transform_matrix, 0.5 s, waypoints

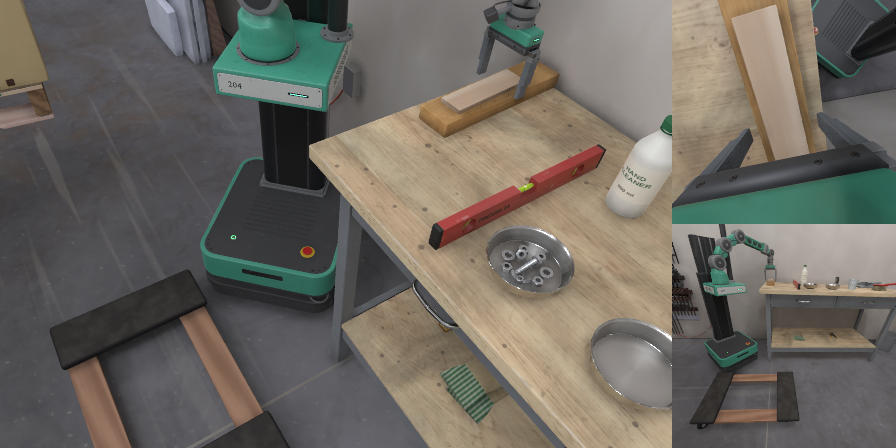R 94 584 954, 2 -1 -100, -68 -74 0, 110. Camera 1275 422 1669, -66 -12 -74, -22 98 4
matrix: 0.737 -0.676 0.016 0.094 -0.676 -0.737 -0.009 0.584 0.018 -0.005 -1.000 0.954; gripper: 0.110

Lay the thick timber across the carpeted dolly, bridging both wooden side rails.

matrix: 0.735 -0.675 0.065 0.088 -0.673 -0.737 -0.055 0.589 0.085 -0.004 -0.996 0.929
